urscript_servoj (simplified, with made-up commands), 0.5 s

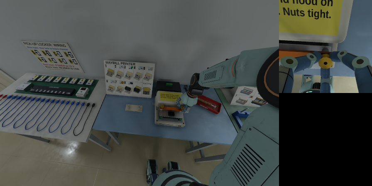R joints 7 15 117 1 40 110, 400 -48 127, -1 0 -100, -46 -89 0, 19, tips 0 -17 146, 15 8 146, -16 9 147. Torso joints 250. Base. Camera 50 217 692, 63 6 -78, 9 -100 0
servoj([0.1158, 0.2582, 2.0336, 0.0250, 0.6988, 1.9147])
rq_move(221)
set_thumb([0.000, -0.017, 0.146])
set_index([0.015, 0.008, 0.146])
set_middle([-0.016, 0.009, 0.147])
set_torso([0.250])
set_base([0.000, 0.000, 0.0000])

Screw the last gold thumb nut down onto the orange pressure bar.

servoj([0.1179, 0.2531, 2.0382, 0.0257, 0.6976, 2.8987])
rq_move(248)
set_thumb([0.000, -0.003, 0.139])
set_index([-0.003, 0.001, 0.136])
set_middle([0.001, -0.003, 0.136])
